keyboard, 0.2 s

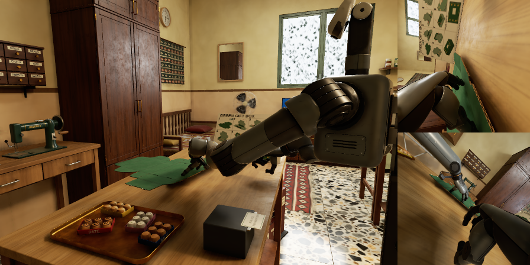R 284 355 1127, -31 94 17, -82 -35 44, 21, tips 17 21 108, 26 72 109, 6 44 75, -13 40 67. L -47 379 1219, -53 76 37, -51 7 -86, 96, tips 16 13 122, 29 -106 123, 6 -107 125, -18 -107 121. Camera 400, 0 15 99, 100 1 0

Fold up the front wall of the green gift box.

R> x1 L> d23 s15 k2 l3 x1
